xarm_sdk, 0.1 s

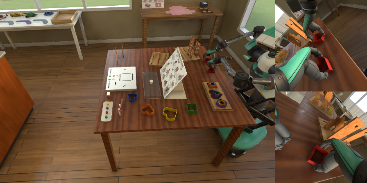R 333 -469 28, 1 1 -100, 90 -43 0, 61, tips 15 8 125, 24 84 125, 7 84 125, -10 40 62, -21 39 56. L 354 -298 28, -1 0 -100, -7 100 0, 57, tips 15 -10 124, 23 -82 125, 6 -81 125, -10 -40 62, -21 -40 57. Base. Camera 1130 1071 1033, -1 -73 -68, -100 4 -3
right.set_servo_cartesian([332.7, -469.4, 28.1, 179.9, -0.8, 64.5])
right.set_gripper_position(537)
right.move_thumb(15.2, 8.3, 124.7)
right.move_index(23.9, 83.8, 125.3)
right.move_middle(6.6, 84.1, 125.4)
right.move_ring(-9.7, 39.9, 62.2)
right.move_little(-20.6, 39.2, 56.2)
left.set_servo_cartesian([353.7, -297.8, 28.3, -179.8, -0.5, -176.0])
left.set_gripper_position(502)
left.move_thumb(15.1, -9.8, 124.4)
left.move_index(23.4, -81.8, 125.0)
left.move_middle(6.3, -81.3, 124.7)
left.move_ring(-9.5, -40.2, 62.5)
left.move_little(-21.0, -39.6, 56.9)
base.move(0.0, 0.0, 0.0)

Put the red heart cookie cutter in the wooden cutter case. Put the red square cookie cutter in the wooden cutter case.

right.set_servo_cartesian([333.0, -469.6, 38.5, 179.8, -0.8, 64.5])
right.set_gripper_position(407)
right.move_thumb(16.1, 20.5, 124.4)
right.move_index(23.6, 77.3, 125.3)
right.move_middle(6.5, 78.0, 125.0)
right.move_ring(-9.7, 39.9, 59.5)
right.move_little(-20.3, 39.2, 54.5)
left.set_servo_cartesian([353.9, -298.1, 39.5, -179.7, -0.5, -176.0])
left.set_gripper_position(370)
left.move_thumb(14.9, -21.6, 123.7)
left.move_index(23.4, -75.9, 124.9)
left.move_middle(6.3, -76.3, 123.6)
left.move_ring(-9.5, -40.2, 59.7)
left.move_little(-20.6, -40.1, 54.9)
base.move(0.1, 0.0, 0.0)
